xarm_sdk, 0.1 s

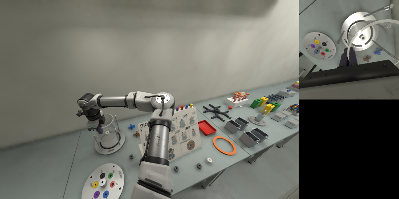R 726 113 193, 0 -1 -100, 96 -26 0, 3. Base. Camera 254 -30 694, 78 -28 -56, -34 -94 0
arm.set_servo_cartesian([726.4, 113.4, 193.4, 179.9, 0.5, 74.6])
arm.set_gripper_position(27)
base.move(0.0, 0.0, 0.0)

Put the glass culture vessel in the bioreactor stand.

arm.set_servo_cartesian([725.3, 113.8, 164.3, 179.2, 0.5, 74.6])
arm.set_gripper_position(0)
base.move(0.0, 0.1, 0.0)
